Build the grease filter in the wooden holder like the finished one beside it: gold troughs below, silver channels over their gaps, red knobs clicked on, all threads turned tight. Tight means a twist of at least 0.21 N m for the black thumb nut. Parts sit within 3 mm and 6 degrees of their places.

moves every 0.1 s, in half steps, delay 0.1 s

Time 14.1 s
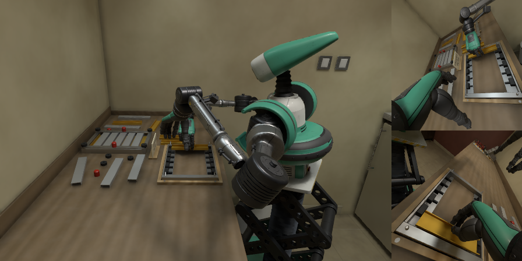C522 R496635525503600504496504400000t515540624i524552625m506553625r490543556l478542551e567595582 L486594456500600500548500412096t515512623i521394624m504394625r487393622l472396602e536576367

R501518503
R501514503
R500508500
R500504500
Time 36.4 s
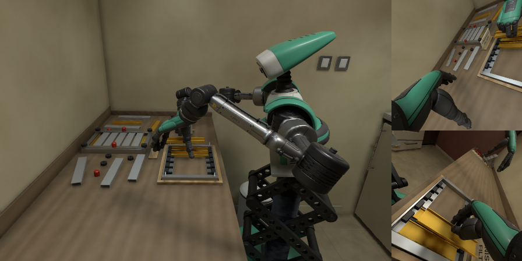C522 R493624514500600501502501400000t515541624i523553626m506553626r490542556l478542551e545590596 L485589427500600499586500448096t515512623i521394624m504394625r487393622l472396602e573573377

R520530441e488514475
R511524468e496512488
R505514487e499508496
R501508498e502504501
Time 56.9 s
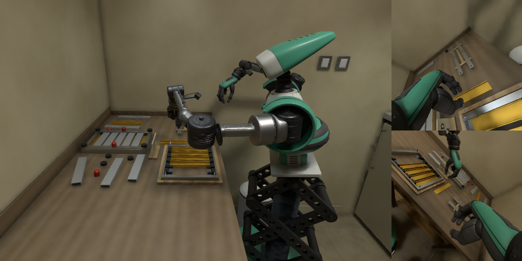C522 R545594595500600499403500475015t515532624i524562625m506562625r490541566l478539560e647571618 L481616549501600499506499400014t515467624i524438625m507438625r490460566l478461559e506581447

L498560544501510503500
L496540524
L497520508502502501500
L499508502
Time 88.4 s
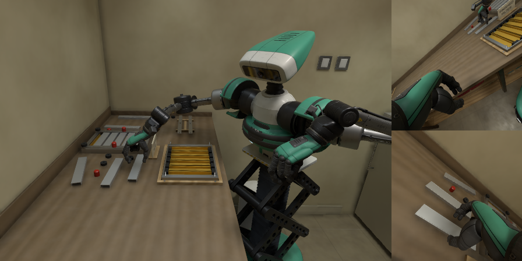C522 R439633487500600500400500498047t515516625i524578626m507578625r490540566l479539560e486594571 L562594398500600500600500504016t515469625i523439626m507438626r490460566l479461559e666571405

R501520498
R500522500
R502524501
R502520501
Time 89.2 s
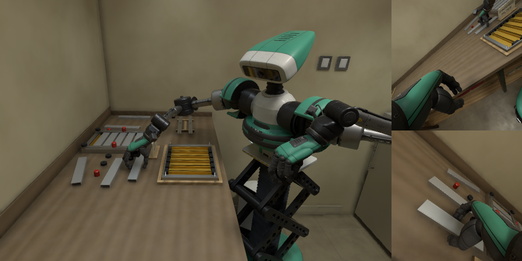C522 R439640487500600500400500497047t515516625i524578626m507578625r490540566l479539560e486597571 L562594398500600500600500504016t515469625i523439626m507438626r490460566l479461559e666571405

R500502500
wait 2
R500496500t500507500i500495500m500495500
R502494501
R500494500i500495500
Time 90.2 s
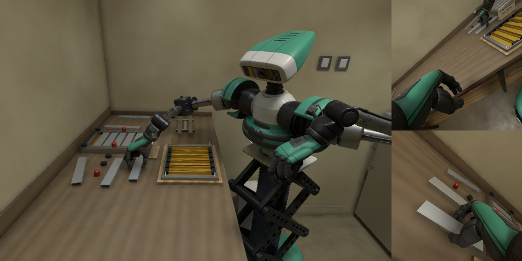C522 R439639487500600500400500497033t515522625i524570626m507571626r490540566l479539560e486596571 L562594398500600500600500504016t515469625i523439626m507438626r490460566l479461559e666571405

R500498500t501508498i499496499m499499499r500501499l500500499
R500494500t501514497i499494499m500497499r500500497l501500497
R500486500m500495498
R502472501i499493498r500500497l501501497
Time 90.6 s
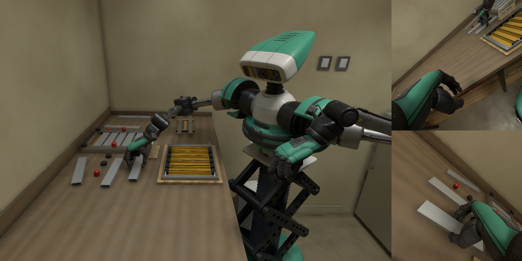C522 R439638487500600500400500497032t515524624i524571626m506571625r490540564l479539557e486596571 L562594398500600500600500504016t515469625i523439626m507438626r490460566l479461559e666571405

R502456501r500500497l501501497e494480500
R509438499500494500500r500500497
R518424498500486500500r500500497l500500498
R535414495500472500500i500493499r500500497l500500498
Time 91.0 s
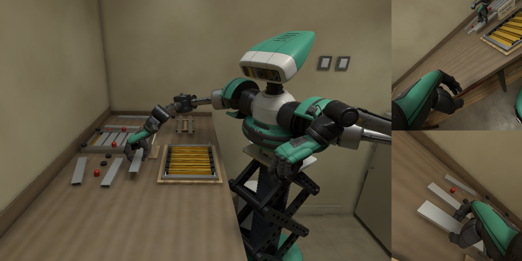C522 R441626487500600500400500493032t515524624i523570625m506571625r490540560l479540554e485592571 L562594398500600500600500504016t515469625i523439626m507438626r490460566l479461559e666571405

R551414494500460500500
R569426490500446500500r500501497l500501498
R580444488500438500500
R589466486500430500500e515482537
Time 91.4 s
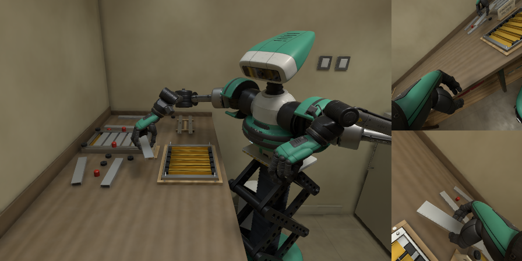C522 R456610484499600500412499453032t515524624i524570625m506571625r491541557l479541552e487587577 L562594398500600500600500504016t515469625i523439626m507438626r490460566l479461559e666571405

R596484486501424498500e517486537
R598496485501422498500r499501499l500501499e517492536
R598502485500422500500
R596514485500426500500
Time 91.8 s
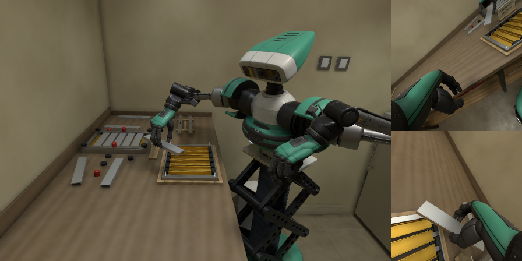C522 R474609482499600500443500418032t515524624i524570625m506571625r490541556l478541551e490585583 L562594398500600500600500504016t515469625i523438626m507438626r490460566l479461559e666571405

R592530485501428498500r500502499
R583552486499436497500
R572570489499444497500
R556574492499456497500
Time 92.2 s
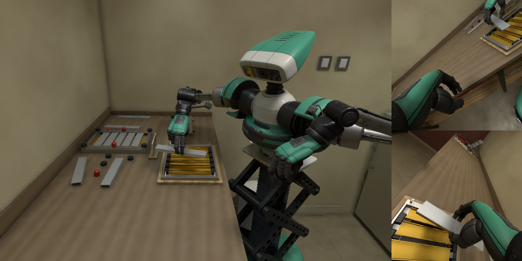C522 R491619479499600500486500401032t515524624i524570625m506571625r490543556l478542551e492588585 L562594398500600500600500504016t515469625i523439626m507438626r490460566l479461559e666571405

R538566494501468498500
R522546497500482500500
R510526497
R503512499
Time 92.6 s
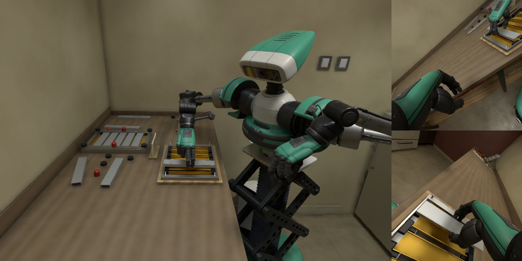C522 R496629478500600500502500400032t515524624i524570625m506571625r490543556l478542551e492592585 L562594398500600500600500504016t515469625i523439626m507438626r490460566l479461559e666571405

hold
hold
R500500500
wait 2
R502502501499500497500
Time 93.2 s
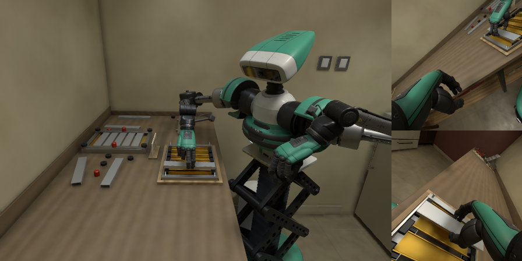C522 R496630478500600500501500400032t515524624i524570625m506571625r490543556l478542551e492592585 L562594398500600500600500504016t515469625i523439626m507438626r490460566l479461559e666571405

R502506501
R503514499501500496500
R503520499501500496500
R503522499
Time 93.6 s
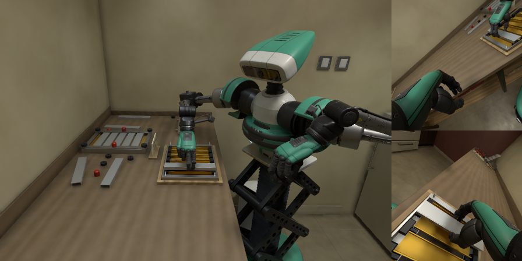C522 R497632477502600500501500400032t515524624i524570625m506571625r490543556l478542551e493593585 L562594398500600500600500504016t515469625i523439626m507438626r490460566l479461559e666571405

R502520501
R502514501
R500510500
R500506500
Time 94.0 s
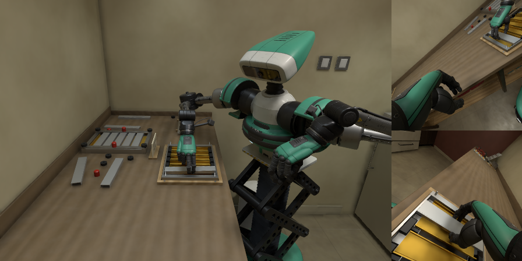C522 R497636478503600500501500400032t515524624i524570625m506571625r490543556l478542551e493594585 L562594398500600500600500504016t515469625i523439626m507438626r490460566l479461559e666571405

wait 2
Rt501509498i499495499m500497499
Rt500503500i500498500m500499500
Rt500499500i500501500m500501500
Rt500499500i500501500m500501500
Rt500498500i500502500m500502500
Ri500502500m500502500
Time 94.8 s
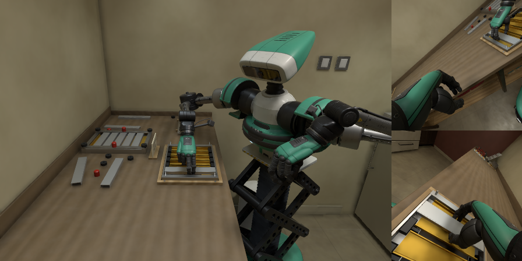C522 R497636478503600500501500400037t515521625i524573626m506573625r490543556l478542551e493594586 L562594398500600500600500504016t515469625i523439626m507438626r490460566l479461559e666571405

hold
Rm500499500r500499502l500499501
Rm500499500
R500494500
R500486500r500499504l500500503
R498470499500502500500m500501500r500499504
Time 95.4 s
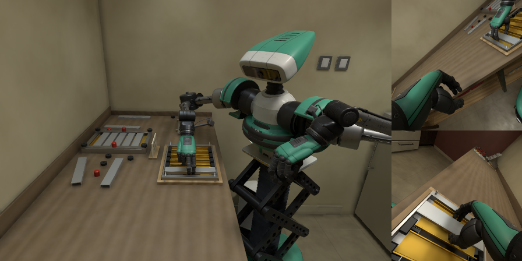C522 R497635478502600500501500400037t515521625i524573626m506572625r490542558l478541552e493594585 L562594398500600500600500504016t515469625i523439626m507438626r490460566l479461559e666571405

R494456500500504500500r500499504l500500503
R476438496500512500500r500499504l500500503e489480494
R456426493500520500500r500499503l500500502e486474487
R432422487500530500500r500499503
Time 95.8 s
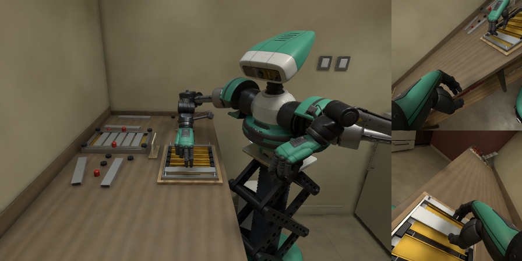C522 R492623477502600500493500400037t515521625i524573626m506573625r490540563l478541556e491590584 L562594398500600500600500504016t515469625i523439626m507438626r490460566l479461559e666571405

R412424485500540500500r500500502l500500502
R398432482500548500500r500500502l501499503
R391444479500550500500
R384464479501554503500l501499502
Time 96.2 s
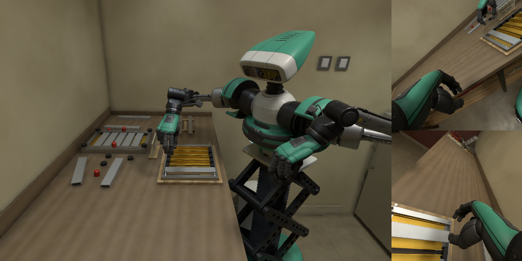C522 R473609473503600499463500407038t515521625i524573626m506573625r490540566l478540559e487588577 L562594398500600500600500504016t515469625i523439626m507438626r490460566l479461559e666571405

R379480477501556503500
R373494475501558503500e479492444
R371502477501560503500e479490438
R371510477501560503500e483494433
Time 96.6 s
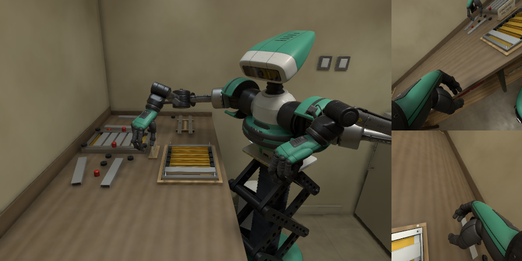C522 R447607469502600500429501430038t515521625i524573626m506573625r490540566l479539560e482586565 L562594398500600500600500504016t515469625i523439626m507438626r490460566l479461559e666571405

R373516475501560503500e486496425
R383520479501556503500
R396522481501548504500
R422518486501536504500
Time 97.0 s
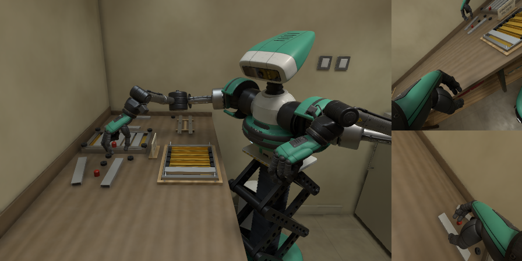C522 R423610465502600500407501462038t515521625i524573626m506573625r490540566l479539560e480585549 L562594398500600500600500504016t515469625i523439626m507438626r490460566l479461559e666571405

R448514491501524503500
R474508495501512503500
hold
hold
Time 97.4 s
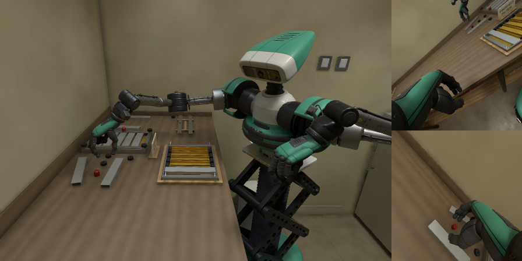C522 R416612463501600500404501473038t515521625i524573626m506573625r490540566l479539560e480584543 L562594398500600500600500504016t515469625i523439626m507438626r490460566l479461559e666571405

hold
B500501499
B502508490
B506521473
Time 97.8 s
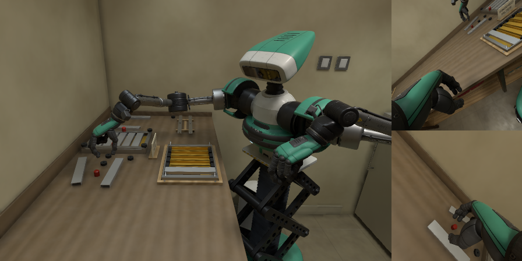C522 R416612464500600500404500473038t515521625i524573626m506573625r490540566l479539560e480584543 L562593397500600500600500503016t515469625i523439626m507438626r490460566l479461559e665571404

B511536454
B514546442
B515550438
B514546442
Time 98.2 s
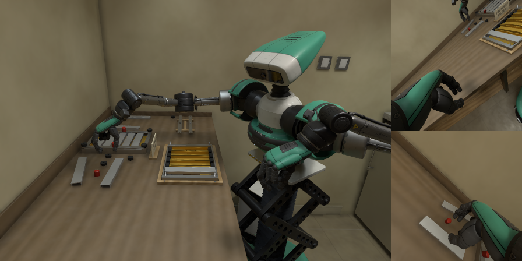C522 R416612473500600500401500488038t515521625i524573626m506573625r490540566l479539560e491584542 L550594385500600500599500488016t515469625i523439626m507438626r490460566l479461559e653571377

B511537453
B506523470
hold
hold
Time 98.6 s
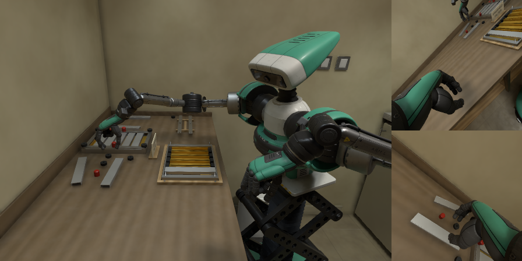C522 R416612479500600500400500498038t515521625i524573626m506573625r490540566l479539560e498584541 L541594378500600500598500479016t515469625i523438626m507438626r490460566l479461559e643571360

hold
hold
hold
R499500496
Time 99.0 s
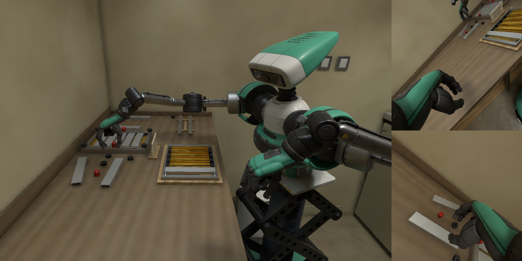C522 R416612480500600500400500498038t515521625i524573626m506573625r490540566l479539560e498584541 L541594380500600500598500479016t515469625i523438626m507438626r490460566l479461559e643571361

hold
hold
hold
hold
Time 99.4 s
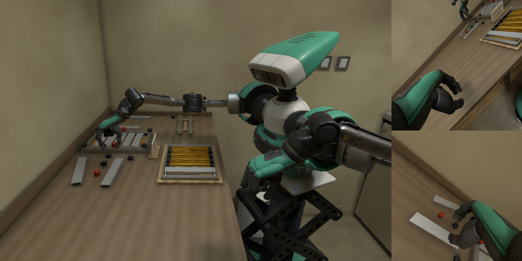C522 R416612480500600500400500498038t515521625i524573626m506573625r490540566l479539560e498584541 L541594380500600500598500479016t515469625i523439626m507438626r490460566l479461559e643571361

R500516500t500498500i500501500m500501500
R501532503t500495500i500504500m500504500
R502552507500502500500
R500560506
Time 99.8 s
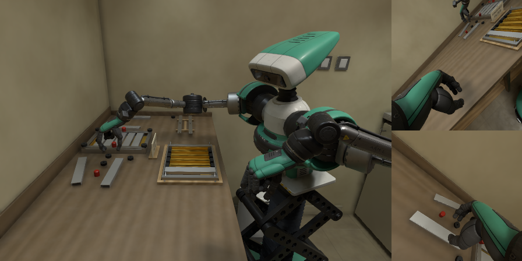C522 R416618480500600500400500498044t515517625i524576626m506576625r490540566l479539560e498587542 L541594379500600500598500479016t515469625i523439626m507438626r490460566l479461559e643571361

R501554503
R500536500m500501500
R500518500
R500506500
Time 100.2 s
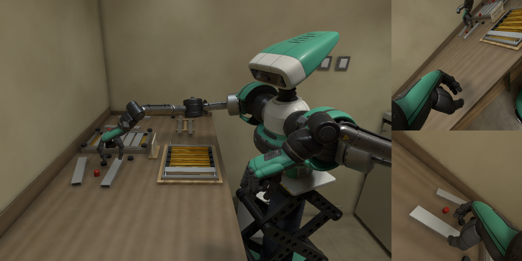C522 R416626481500600500400500498047t515516625i524577626m506578625r490540566l479539560e499591543 L541594379500600500598500479016t515469625i523439626m507438626r490460566l479461559e643571361

hold
hold
R502510501
R502520501
R502536501
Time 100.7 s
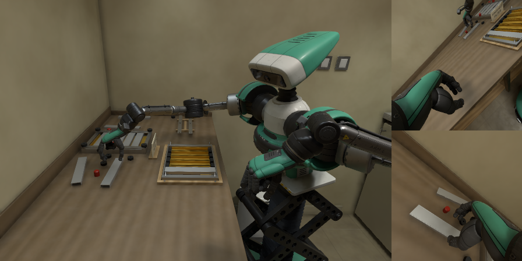C522 R416629481500600500400500498047t515516625i524577626m506578625r490540566l479539560e499592543 L541594379500600500598500479016t515469625i523439626m507438626r490460566l479461559e643571361

R502546501
R502550501
R502544501
R500528500
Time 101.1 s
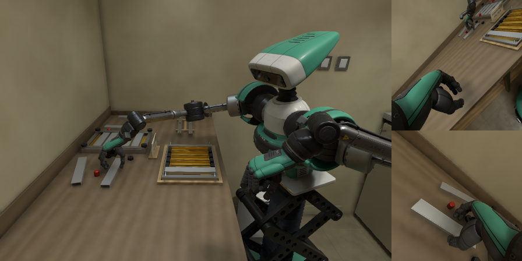C522 R417638481500600500400500498047t515516625i524577626m506578625r490540566l479539560e500596543 L541594379500600500598500479016t515469625i523439626m507438626r490460566l479461559e643571361

R500514500e499498502
R500504500
R499502502
hold
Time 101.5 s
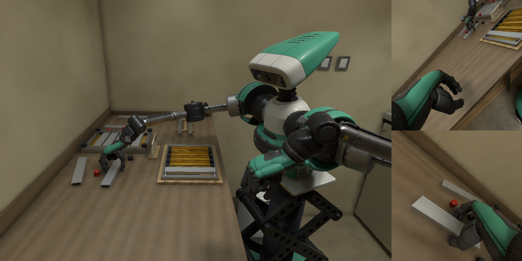C522 R416640481500600500400500498047t515516624i524577626m506578625r490540566l479539560e500595544 L541594379500600500598500479016t515469625i523439626m507438626r490460566l479461559e643571361

R500504500
hold
Rt501500500
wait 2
R500498500t500505500i500494500m500495500
R502494501
R500492500t500505500i500494500
Rt500504500i500494500m500495500
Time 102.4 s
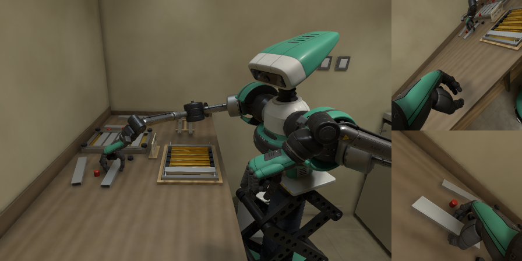C522 R416639481500600500400500498038t515520624i524572626m506573625r490540566l479539560e500595544 L541594379500600500598500479016t515469625i523439626m507438626r490460566l479461559e643571361

Rt500504500i500494500m500495500
Rt500504500i500493500
Rt500500499i499499499m500495500
Rt501504499i499497499m500499500
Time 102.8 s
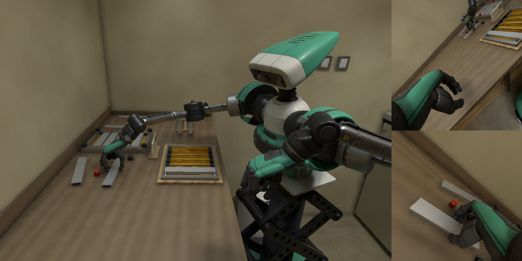C522 R416639481500600500400500498033t515520625i524568626m506569625r490540566l479539560e500595544 L541594379500600500598500479016t515469625i523439626m507438626r490460566l479461559e643571361

R500494500t501509498i499495498m500498499r500500498l500500498
R502486501t501514498i499493499m500497499r500500497
R502470501500498500500t501514498l501500497
R501454503m500496499r500500497
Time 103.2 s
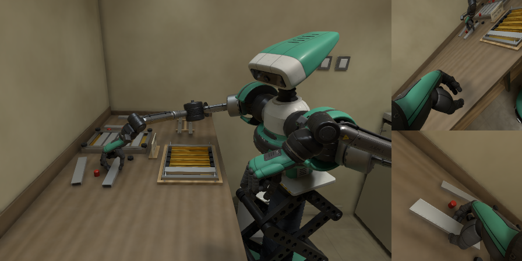C522 R417636481500600500400500498032t515522624i524568626m507569625r490540564l479539558e500594544 L541594379500600500598500479016t515469625i523439626m507438626r490460566l479461559e643571361

R511436506500494500500i499492498m499495498r500500497l501501498
R523424512500486500500l500500498
R542416525500474500500r500500497l500500498
R560416535500464500500
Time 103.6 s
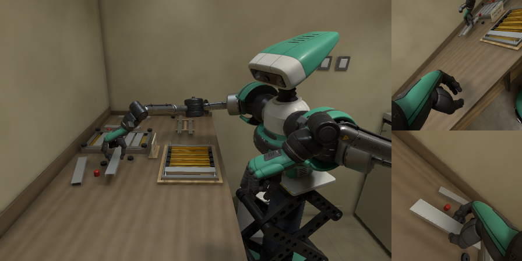C522 R423619484500600500401500485031t515522625i524568626m506569625r490540560l479540555e501590550 L541594379500600500598500479016t515469625i523439626m507438626r490460566l479461559e643571361

R577428546500456500500r500500497l500501498e535476588
R588444551500448500500
R599464557501442498500
R606482560501436498500r499501498l500501498
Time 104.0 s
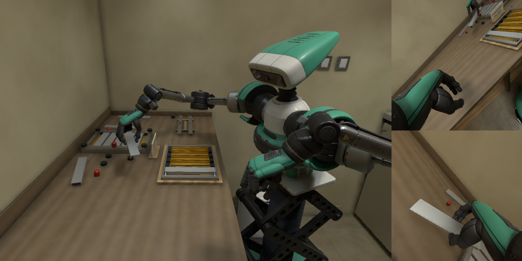C522 R438610493499600500411500455031t515522625i524568626m506569625r491540558l479541553e510586569 L541594379500600500598500479016t515469625i523439626m507438626r490460566l479461559e643571361

R609494563501434498500
R609498563501434498500
R611500564501434498500r500502499
R610504561499434497500
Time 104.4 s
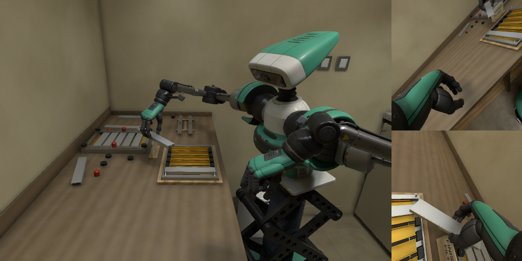C522 R464609508499600501445500416031t515522625i524568626m506569625r490542556l478541551e528582587 L541594379500600500598500479016t515469625i523438626m507438626r490460566l479461559e643571361

R606516560499436497500
R599532555499440497500
R590552552501444498500
R581566547501450498500e564468518
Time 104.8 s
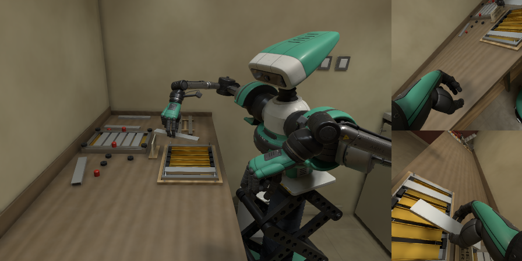C522 R481615517499600500479500402031t515522625i524568626m506569625r490542556l478541551e547571596 L541594379500600500598500479016t515469625i523439626m507438626r490460566l479461559e643571361

R564568537499462496500e545480511
R546562526499472497500
R526546515501484498500
R512526508501492498500
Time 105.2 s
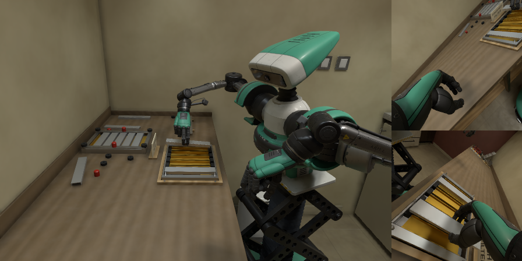C522 R492628523500600500501500400031t515522625i524568626m506569625r490542556l478541551e554568597 L541594379500600500598500479016t515469625i523439626m507438626r490460566l479461559e643571361

R503510503
R502506501
R500502500
Rt500512497r500501500
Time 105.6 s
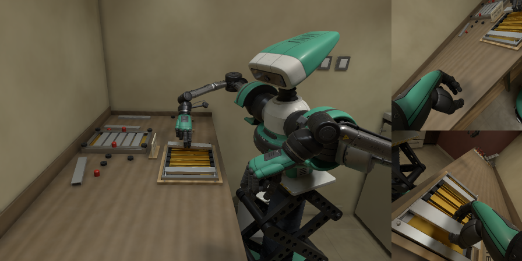C522 R492629524500600500502500400031t515522625i524568626m506569625r490542556l478541551e554568597 L541594379500600500598500479016t515469625i523439626m507438626r490460566l479461559e643571361

hold
hold
R501504498501500498500
R503508499501502496500
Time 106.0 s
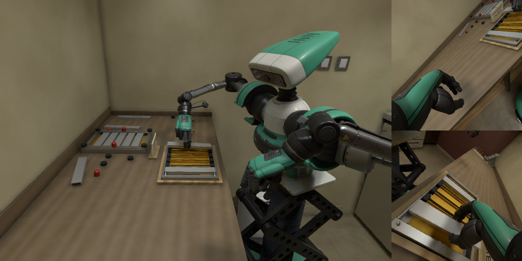C522 R492629524501600500502500400031t514522624i524568626m506569625r490543556l478541551e554568597 L541594379500600500598500479016t515469625i523439626m507438626r490460566l479461559e643571361

R503516499500502494500
R503520499500502494500
R501522498500502494500
R501522498
